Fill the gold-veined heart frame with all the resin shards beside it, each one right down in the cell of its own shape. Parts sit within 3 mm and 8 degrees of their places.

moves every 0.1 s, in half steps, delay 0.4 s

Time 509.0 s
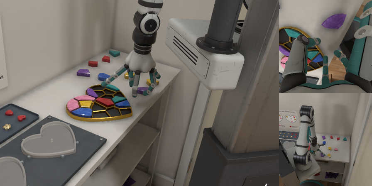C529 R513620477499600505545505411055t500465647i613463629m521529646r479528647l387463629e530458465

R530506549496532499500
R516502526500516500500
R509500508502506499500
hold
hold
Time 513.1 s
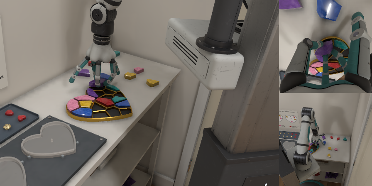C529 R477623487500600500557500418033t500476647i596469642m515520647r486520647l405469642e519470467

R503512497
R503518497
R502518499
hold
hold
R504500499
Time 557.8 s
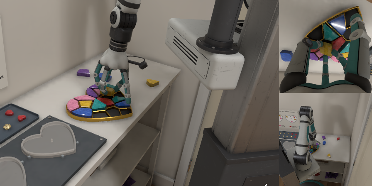C529 R488623472490599494413488453036t500475646i594470643m516521646r484522646l406469643e523464463

hold
Rt500504499m497497499r504497498
Rt500502499i501500499m498498499r502498499l499500499
R503500497502498499500t500501500i500500499m499499500r501499500l499500500
Rt500500499i500500501m500501500r500501500l499500500
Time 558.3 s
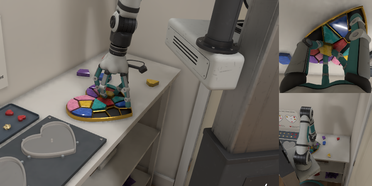C529 R488626472489599494413488453036t500476646i594470643m515522647r484522646l406469643e521466464

Ri500500501m501501500r500501500l501500500
Rt500499500i500500501r500501500
Rt500499500m501502500r500501500l501500500
Rt500497500i498500500m503503500r498503500
Rt500493500i506498496m505507500r495507500l493498496
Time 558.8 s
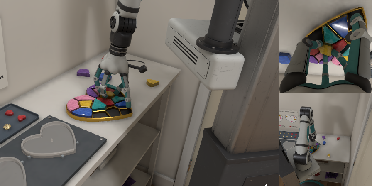C529 R488626472490599494413488452038t500474646i596469643m515522647r483523647l405469643e521466464

R502498499t500491500i508497494m507509500r493510500l487496492
Ri517494487m508510500l485495490
R500496500i514495490m506507501l488496491
R499490503m501500500r500500501l493498494
R493482511501502497500m498498500r502497500l496499496
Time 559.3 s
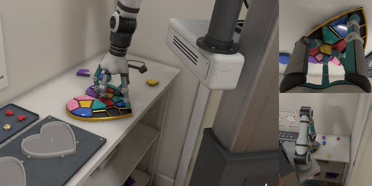C529 R488626472490599494413488452049t500468647i595469643m518526646r481527646l401468640e521466464

R483476526503504495500i506498494m498497500
R473474540505504494500l498499498
R465476555506504492500
R447482579505506490500
R431490601505508490500
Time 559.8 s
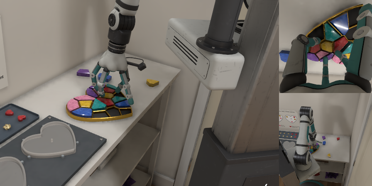C529 R486623474492600495412490453058t500464647i609464633m522530646r478530647l389464630e522464463

R425496609505508494500i501500500
R426502606503508497500
R435506595504508499500
R447508579502506499500
R463506555501504502500
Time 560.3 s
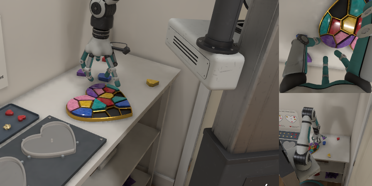C529 R470619497499600500409499458057t500464647i613463629m521530646r479529647l387463629e520471470

R478504532501504502500
R493502511503502501500
R501498502
hold
hold
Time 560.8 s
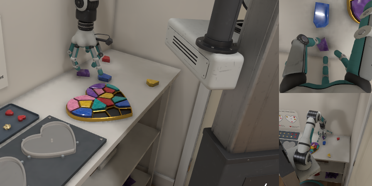C529 R457622515500600500407500463057t500464647i613463629m521530646r479529647l387463629e517484478

R502516499
R502530499498500501500
R502534499
R502526499
R504516499
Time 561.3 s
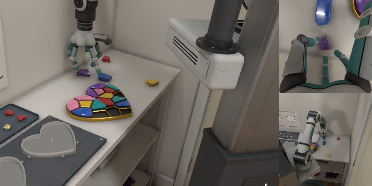C529 R457623516500600501407500463057t500464647i613463629m521530646r479529647l387463629e516485478

hold
hold
hold
Rt500503500m498498500r502497500
Rt500505500m497496500r503496500
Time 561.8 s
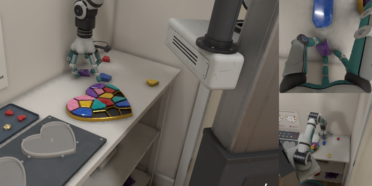C529 R457629516500600500407500463057t500464647i613463629m521530646r479529647l387463629e515490480

hold
Rt500505500m497496500r503496500
Rt500505500m497496500r503496500
Rt500505500r503496500
Rt500499500m497496500r500500499
Rm497496500r500500499
Rt500499499
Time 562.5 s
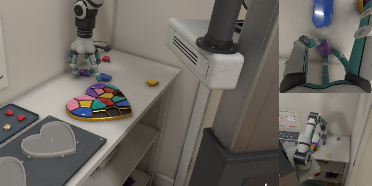C529 R457629516500600500407500463046t500470647i613463629m518525646r482525647l387463629e515490480

Rm497496500
R502496499t500502500m500499500
R502488499t500505498i498501501m498497498r502497499l502501502
R503476497t500507498i495502505m498497498r503496499l506502505
R506462486i494502505r503495498
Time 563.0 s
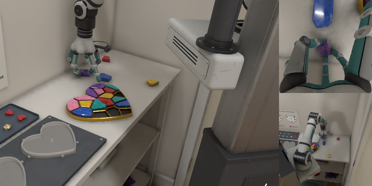C529 R457629516500600500407500463042t500469647i613463629m515521647r482525646l387463629e515490480

R512454471500498500500i494502505l506502505
R521462445500494500500i493502506l506502505
R530476422500492500500m497497498l506502505
R538490400500490500500l506502504
R543496388500490500500l506502504
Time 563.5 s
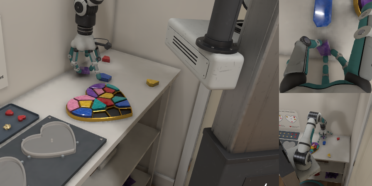C529 R458624514500600500407500463040t500471646i608465633m514519646r482525646l392465633e517483477

R546498383500490500500m498498499l506502504
R546498383500490500500i499500500l507502504
R546498383498490501500
R546498383499490503500
R546502383500488506500
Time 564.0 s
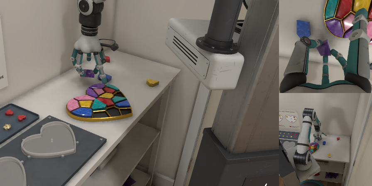C529 R467620490499600501410500456039t500471646i603467638m514519646r482525646l401468639e518470465

R546504385499488511500
R542508397500490513500
R536510414499492511500
R527508437499494509500
R515506462
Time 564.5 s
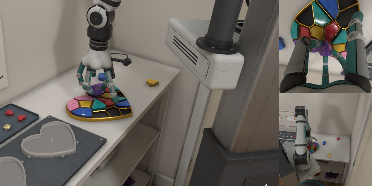C529 R478620459496600501415497447039t500471646i597468642m514519646r482525646l407469643e519463449

R507502481499498503500
hold
hold
hold
hold
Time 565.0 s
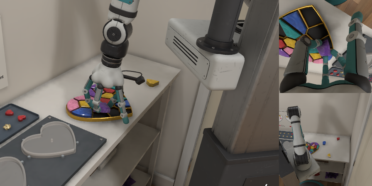C529 R485623442488599500419490442039t500471646i597468642m514519646r482525646l407469643e519462440

hold
R502500499499496496500
R501502502499492490500
R501506502501492491500
R503510501501496496500
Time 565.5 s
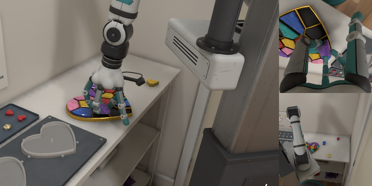C529 R485623441488599500419490442039t500471646i597468642m514519646r482525646l407469643e519462440

R503512501499498498500
R503510501m497499499r504496498
R502506499
hold
hold
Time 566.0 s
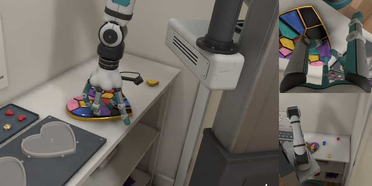C529 R485625442494600500422495438039t500471646i597468642m514519646r482525646l407469643e517464440

hold
Rt500502499i503499498m499499500r502498499
Rt500499500i501500500m500499500r500499500
Rm500501500r500501500
Rm500501500r499501500
Rt500499500m501502500
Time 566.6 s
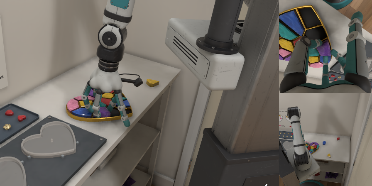C529 R485626442494600500422495438040t500471646i597468642m514520646r482525646l407469643e516465440

Rr499501500l499500499
R503498501t500495500i504499497m504506500r497504500l495498497
Rt500493500i509497493m507509500r495506500l489497493
Ri512496491r496505500l488496493
R501496502i510497492r497504500l489497492
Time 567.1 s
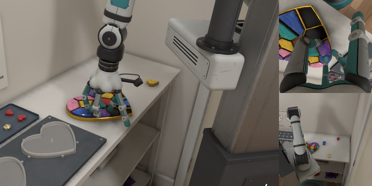C529 R485626442494600500422495438043t500469647i598468641m515521646r481526647l407469643e516465440

R500490506i507498494r497503500l491497493
R499482517501498497500i504499496m501501500r499501500
R499472544501492496500i503499497m501501500r501499500l497499498
R496468575501488496500l496499496
R491476605501484496500
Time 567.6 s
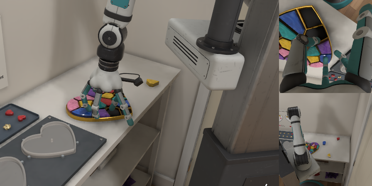C529 R485625442494600500422495438060t500462647i610465632m521530646r477532646l393465634e517464440

R489488627502482493500l497499497
R490494637502480493500
R488498638501480497500
R488500638502480499500
R490504637502480499500
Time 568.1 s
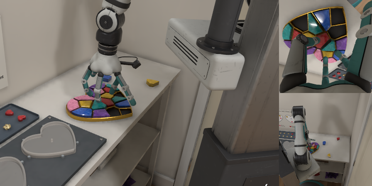C529 R483619464498600500429499429060t500462647i612464629m522531647r478531646l388464630e521462454

R490506624502480499500
R493510605502482499500
R495508573503488501500
R499506544503494501500
R500500519
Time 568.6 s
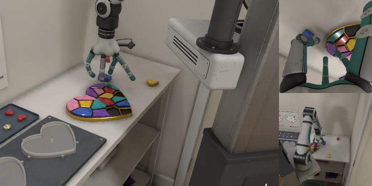C529 R479620500500600499444499417060t500462647i612464629m522531647r478531646l388463629e524469473

R502500506502498499500
R502498499
hold
hold
hold
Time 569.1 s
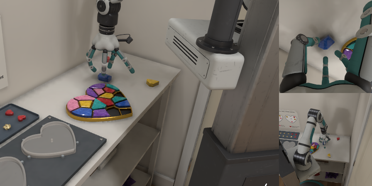C529 R478622512500600500449500414060t500462647i612464629m522531647r478531646l388463629e524473479

R501514497t500504500m498497500r502498500
R501530497498500501500t500505500m497496500r502496500
R501534497t500505500r502496500
R504528499t500505500m497496500r502496500
R503516497t500505500m497496500r503497500
Rt500505500m497496500r503497500
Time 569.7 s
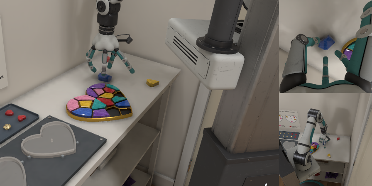C529 R478624512500600500450500414057t500464647i612464629m522530647r478530646l388463629e523476480

Rt500505500m497496500r503497500
Rt500505500m497496500r503496500
Rt500505500m497496500
Rt500501499m499499499r500499499
R502496499t500504497i498500502m498497498r502497498l502501502
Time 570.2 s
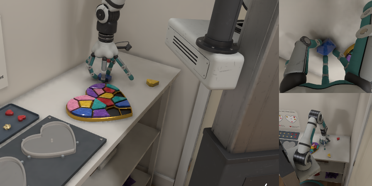C529 R478629512500600500450500414043t500472647i612464629m517524647r482525646l388463629e521479481

R502488499t500506497i494502505m497496497r503496498l506502505
R503476497501502502500
R507462487501506502500i494502505l506502505
R510454472500510500500i494502505l506502505
R515462445500520500500i494502505l506502505
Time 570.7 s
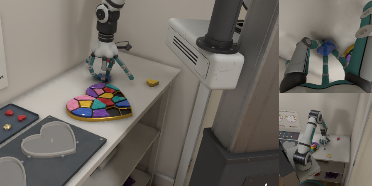C529 R478628512500600500450500414039t500474646i611464631m516522646r483523646l389464631e522478481

R522478422500530500500i494502504l506502504
R528490401500536500500i494502504l506502504
R530494388500538500500
R533498383499538503500i495502503l506502503
R534500387497538505500
